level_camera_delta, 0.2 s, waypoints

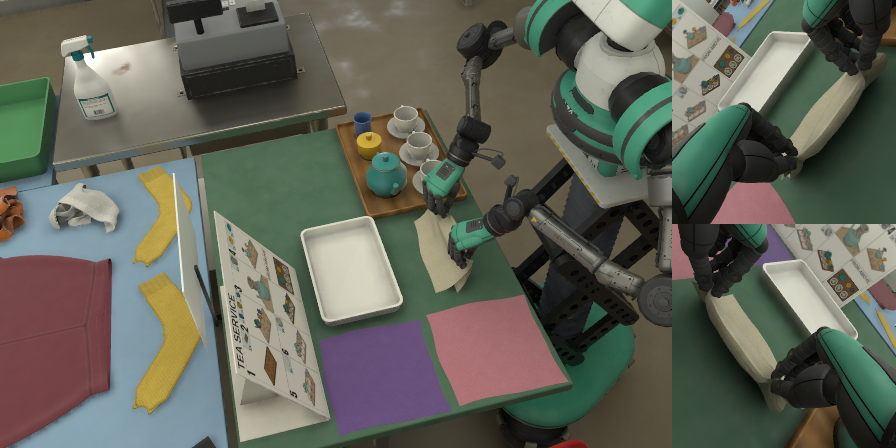R 183 1199 1138, 2 100 -1, -80 1 -60, 0, tips 16 41 125, 22 53 126, 4 50 126, -13 47 122, -28 49 109. L 216 1196 989, 0 100 -1, 98 0 -19, 0, tips 15 -41 125, 23 -52 126, 3 -50 125, -13 -47 122, -28 -49 110. Base. Camera 1282, -5 73 68, 100 7 0

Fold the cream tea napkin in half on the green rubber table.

R488486497t500521492i498488496m500494497r500500500l500500500 L490486497500500500500t502478492i497513495m501504498r500500500l500499499 B500500500
